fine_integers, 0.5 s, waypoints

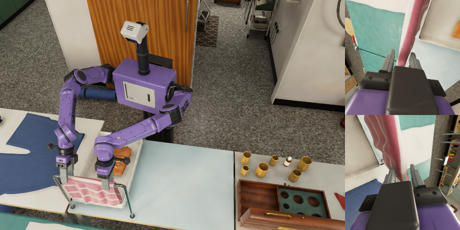R 719 -69 1143, 48 11 -87, 85 20 49, 42. L 676 118 1145, 26 6 -96, -94 -23 -27, 42. Base. Camera 1107 586 2215, -63 -24 -73, -37 93 1
71920,-6857,114267,17118,21713,5732,4195,67615,11848,114471,-22948,18037,-2471,4165,0,0,0

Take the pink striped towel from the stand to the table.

71887,-6855,114312,17087,21676,5750,3595,67644,11855,114396,-22946,18030,-2479,3565,14,0,5
